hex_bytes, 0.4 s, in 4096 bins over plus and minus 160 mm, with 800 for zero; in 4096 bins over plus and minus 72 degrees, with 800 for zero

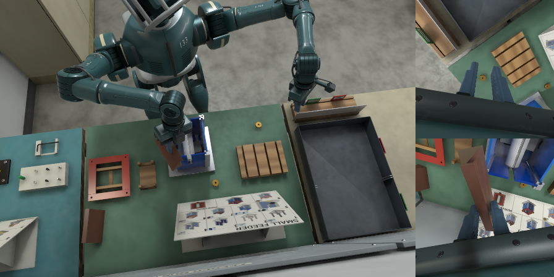R -117 893 308, -9 96 -27, 82 23 52, 21. L 339 935 485, 16 97 -18, -64 -4 -77, 24. Base. Camera 1209, 0 93 36, 100 0 0

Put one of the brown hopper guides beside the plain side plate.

8B4CAD6DC88D82A99EFFF800800800800800800C8F800800800
